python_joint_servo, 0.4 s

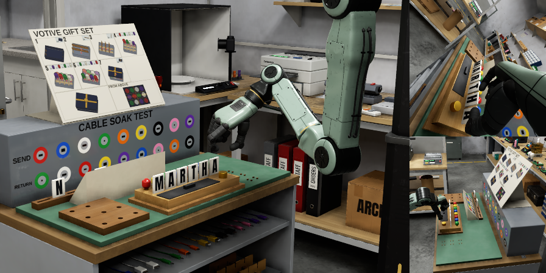R joints 31 -3 127 49 -106 -84, 461 -49 134, 34 -1 -94, 35 93 11, 27, tips 22 24 129, 23 88 130, 8 53 88, -13 48 79. Torso joints 727. Base. Camera -462 1568 627, 51 -83 -24, -85 -52 1
arm.servo_j([0.546, -0.046, 2.210, 0.847, -1.848, -1.473])
arm.gripper.move(0.027)
arm.move_thumb(0.022, 0.024, 0.129)
arm.move_index(0.023, 0.088, 0.130)
arm.move_middle(0.008, 0.053, 0.088)
arm.move_ring(-0.013, 0.048, 0.079)
torso.move(0.727)
base.move(0.000, 0.000, 0.000)

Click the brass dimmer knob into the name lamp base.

arm.servo_j([0.559, -0.041, 2.308, 0.860, -1.860, -1.312])
arm.gripper.move(0.025)
arm.move_thumb(0.022, 0.026, 0.129)
arm.move_index(0.022, 0.088, 0.130)
arm.move_middle(0.008, 0.053, 0.090)
